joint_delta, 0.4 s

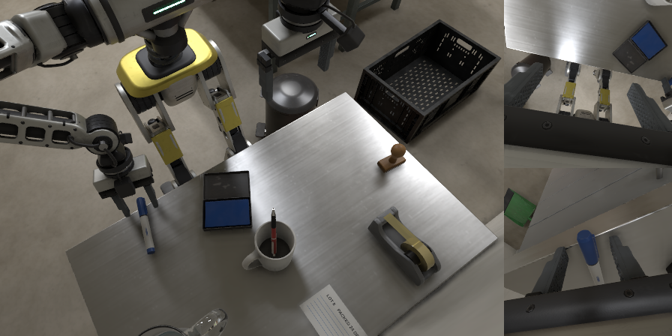R joints -48 123 27 138 64 -57 96, 353 -263 17, 31 -7 -95, 24 97 0, 55. L joints 129 22 -104 80 -55 98 -123, 443 86 295, 0 0 -100, 0 -100 0, 110. Torso joints 401. Camera 778 -201 759, -43 24 -87, 54 84 -4

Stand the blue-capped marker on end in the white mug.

R501500500500501500499445
